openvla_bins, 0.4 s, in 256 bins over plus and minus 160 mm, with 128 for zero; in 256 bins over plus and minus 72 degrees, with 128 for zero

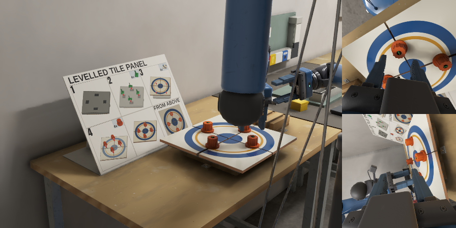R 349 -73 1385, -92 30 -27, 17 90 40, 52. L 238 33 1250, 1 93 37, -99 6 -14, 52. Base. Camera 579, 0 -94 -34

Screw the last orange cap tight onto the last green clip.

128 128 128 128 128 128 142 108 64 174 144 104 114 142 128 128 128
